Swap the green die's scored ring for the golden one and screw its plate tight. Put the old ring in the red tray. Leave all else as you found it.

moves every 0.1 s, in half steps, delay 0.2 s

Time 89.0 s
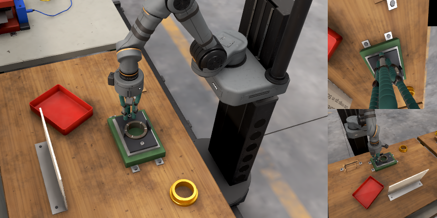C547 R486786502500600499576500565020e521666515

R500500500503612501500
R500500500501588502500
R500500500501544502500
R500500500
hold
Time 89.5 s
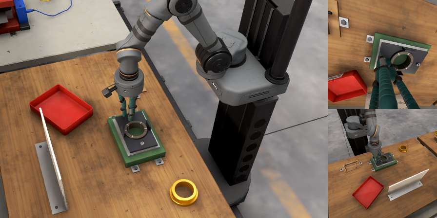C547 R486786502500600500595500470020e523667513

hold
R500500500500500500487
hold
hold
hold
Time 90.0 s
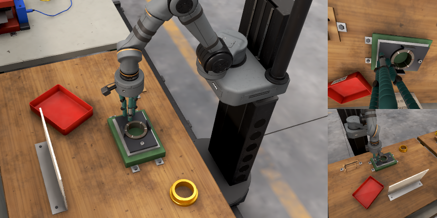C547 R486786502500600500595500468015e523667513

hold
hold
R498500501500474500500
R498500501500430500500
R498500501500398500500
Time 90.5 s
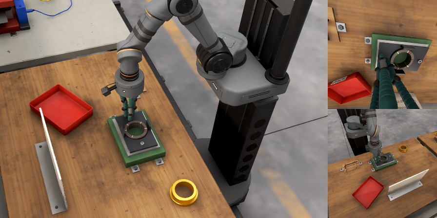C547 R487786502500600500595500470012e523667513

R498500501500388500500e496498502
R498500501500386500500
R498500501500386500500
R498500501500386500500
R498500501499388498500
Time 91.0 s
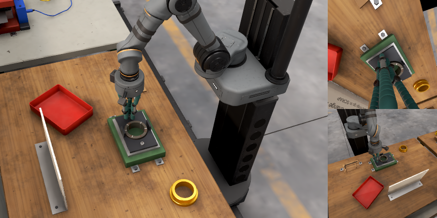C547 R487786502500600500580500559012e522666514

R498500501499388498500
R498500501498388501500
R498500501498388501500
R498500501500386500500
R496500502500386500500
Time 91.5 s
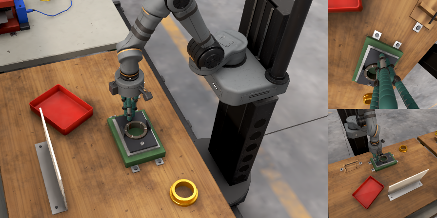C547 R487786502500600499489501599012e520665516

R498500501500388500500
R498500501500388500500
R498500501500388500500
R496500502500386500500
R496500502500388500500
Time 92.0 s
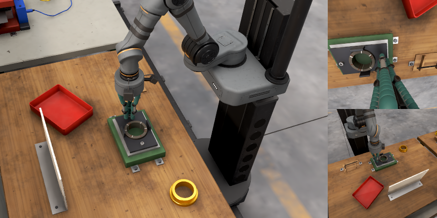C547 R487786502500600500408500540012e517665518

R496500502500386500500
R496500502500386500500
R496500502500388500500
R496500502499388503500
R496500502499388503500
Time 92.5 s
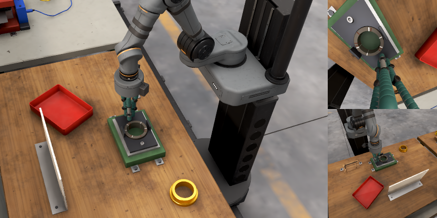C547 R487786502501600500419501441012e515665521

R496500502500386500500
R496500502500438500510
R496500502501526502508
R498500501501590502500
R502500499500612500500e510498482
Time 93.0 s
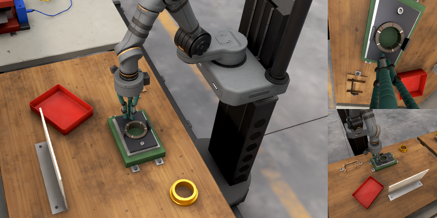C547 R486786502500600500483500401017e514665524

R502500499500614500500
R502500499502614499500
R500500500502612499500
R498500501501612502500
R500500500501612502500
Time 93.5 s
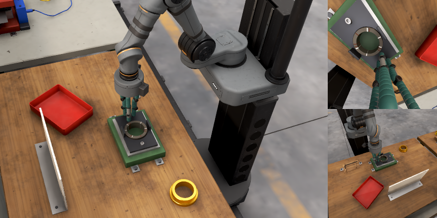C547 R486786502500600500404500472020e516665520

R502500499500614500500
R500500500500612500500
R500500500502612499500
R500500500502614499500
R500500500500614500500
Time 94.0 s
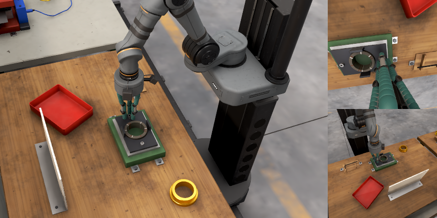C547 R486786502500600500421500561020e518665518

R500500500501612502500
R500500500501612502500
R500500500500612500500
R500500500500612500500
R500500500502612499500
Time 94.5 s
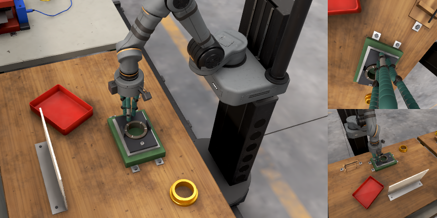C547 R486786502500600500513500599020e520665516

R502500499502612499500
R500500500501612502500
R500500500501614502500
R500500500500612500500
R500500500502612499500
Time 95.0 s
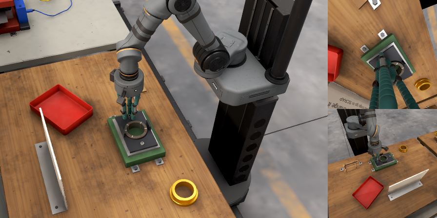C547 R486786502500600499596500528020e522667514

R500500500502588499500
R500500500500544500500
hold
hold
hold
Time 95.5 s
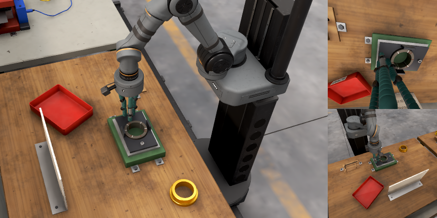C547 R486786502500600499595500468020e523667513

R502500499501500502487
hold
R500500500
hold
hold
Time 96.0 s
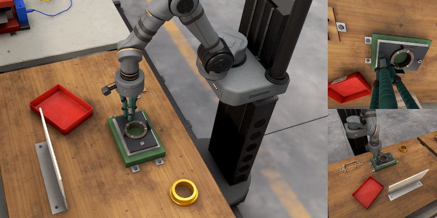C547 R487786502499600500595500468013e524667513

hold
R498500501500474500500
R498500501500430500500
R498500501500398500500
R498500501500388500500
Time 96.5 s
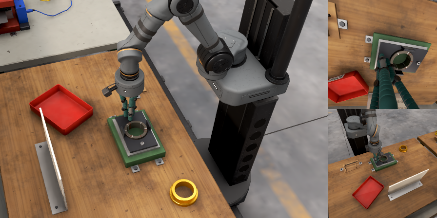C547 R487786502500600500598500482012e523667513

R498500501500386500500
R498500501500386500500
R498500501500386500500
R498500501500386500500
R498500501500386500500
